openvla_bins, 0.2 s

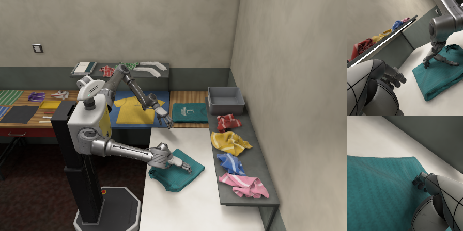R 30 399 1929, 0 80 60, 98 13 -16, 104, tips 6 -39 114, 25 142 112, 6 143 112, -12 143 108. L -68 78 2066, 24 89 38, -66 -14 74, 99, tips 9 7 134, 25 -108 135, 7 -109 135, -11 -109 132. Base. Camera 1485, 0 -80 -61

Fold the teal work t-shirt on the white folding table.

126 128 128 129 144 141 255 128 128 128 128 128 128 128 128 128 128 128 128 128 128 128 128 128 128 242 128 128 128 128 128 128 128 128 128 128 128 128 128 128 128
